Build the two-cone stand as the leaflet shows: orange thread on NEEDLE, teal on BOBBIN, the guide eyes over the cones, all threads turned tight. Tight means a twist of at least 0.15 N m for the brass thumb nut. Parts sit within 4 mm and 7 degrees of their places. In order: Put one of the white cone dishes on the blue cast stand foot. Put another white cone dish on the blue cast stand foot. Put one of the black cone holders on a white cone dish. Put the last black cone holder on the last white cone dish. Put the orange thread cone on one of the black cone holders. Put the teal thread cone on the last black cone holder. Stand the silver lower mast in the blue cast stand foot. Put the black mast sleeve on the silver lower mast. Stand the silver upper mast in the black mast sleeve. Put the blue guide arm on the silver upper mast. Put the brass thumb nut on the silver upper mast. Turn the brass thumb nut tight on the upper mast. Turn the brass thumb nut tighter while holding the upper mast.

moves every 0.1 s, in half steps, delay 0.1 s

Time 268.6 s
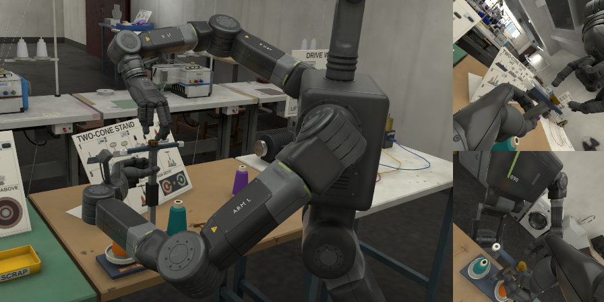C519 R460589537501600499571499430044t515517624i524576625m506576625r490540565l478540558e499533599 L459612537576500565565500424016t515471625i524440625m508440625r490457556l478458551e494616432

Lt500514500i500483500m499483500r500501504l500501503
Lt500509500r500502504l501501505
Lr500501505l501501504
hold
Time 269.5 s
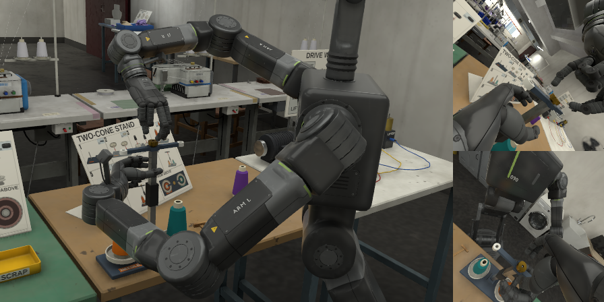C519 R460589537501600499571499430045t515517624i524577625m506577625r490540566l479539559e499533599 L459612537576500565565500424050t515486624i524421625m507420625r490460566l478461559e494616432

R508474501 L484498484
R519454505 L467498470
R534438509 L451498459
R553432516 L440498448
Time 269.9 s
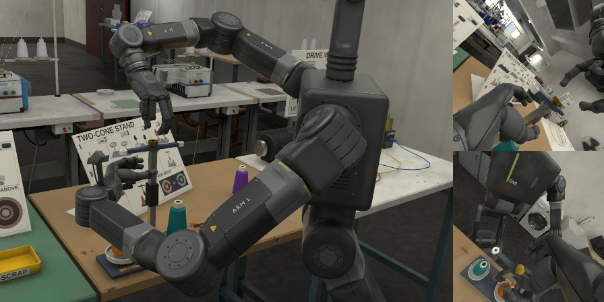C519 R462584538501600499571499430045t515517624i524577625m506577625r490540566l479539559e501531600 L455613533576500565565499424050t515486624i524421625m507420625r490460566l478461559e493615432

R572434522 L431496442
R591444525 L424498436
R601460525 L422496435
R601472524 L426498436
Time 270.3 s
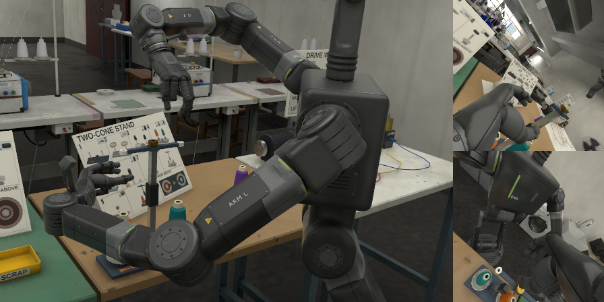C519 R476573542500600499571499430045t515517624i524577625m506577625r490540566l479539559e509525608 L442613522576500565565499424050t515486624i524421625m507420625r490460566l478461559e489611434

R588476519e555482544 L435496445
R567484514 L447498453
R542504508 L460498463
R519518503 L474498476
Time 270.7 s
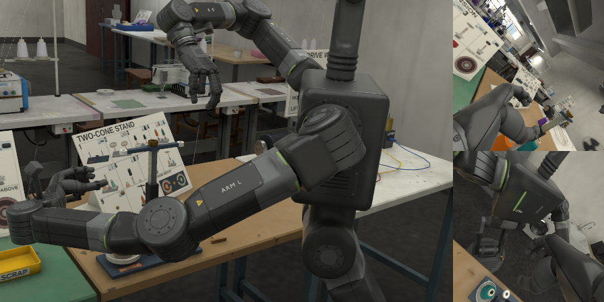C519 R491569545500600499571499430045t515517624i524577625m506577625r490540566l479539559e520521617 L430612512576500565565500424050t515486624i524421625m507420625r490460566l478461559e483604440

R506516501
hold
hold
hold
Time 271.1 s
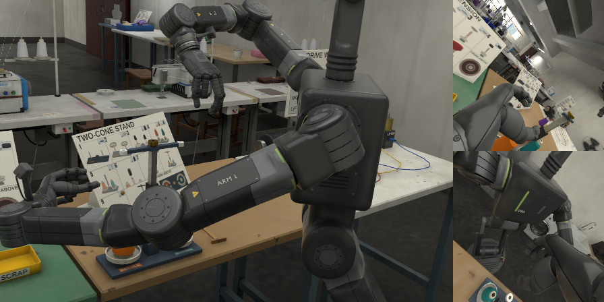C519 R492572546501600499571499430045t515517624i524577625m506577625r490540566l479539559e521522619 L427612509576500565565500424050t515486624i524421625m507420625r490460566l478461559e480600444

hold
hold
R502498500
hold
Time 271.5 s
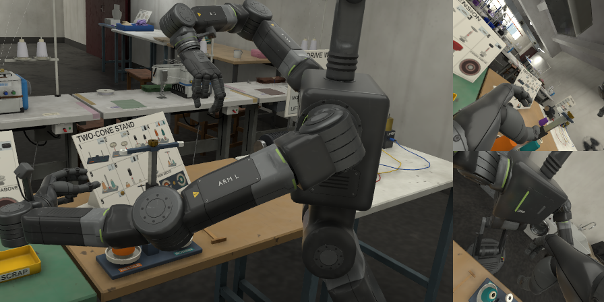C519 R492572546501600499571499430045t515517624i524577625m506577625r490540566l479539559e521522619 L427612509576500565565499424050t515486624i524421625m507420625r490460566l478461559e480600444

hold
hold
hold
hold
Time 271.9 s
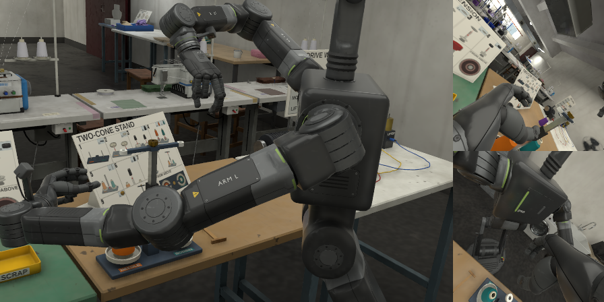C519 R492572546501600499571499430045t515517624i524577625m506577625r490540566l479539559e521522619 L427612509576500565565500424050t515486624i524421625m507420625r490460566l478461559e480600444

done
